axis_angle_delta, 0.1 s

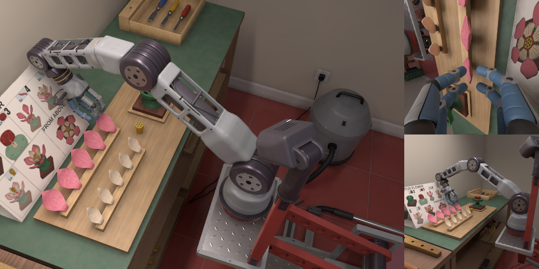R 872 -103 108, -57 3 -82, 82 -4 -57, 17, tips 19 -16 146, 18 17 147, -18 16 147, -18 -16 147. Base. Camera 357 687 1147, 11 -62 -78, -96 -28 9

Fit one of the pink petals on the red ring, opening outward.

position: -1.2 0.2 -1.6; gripper: 1.4; thumb: 0.0 0.2 0.0; index: 0.0 -0.2 0.0; middle: 0.0 -0.2 0.0; ring: 0.0 0.2 0.0
base: 0.0 0.0 0.0
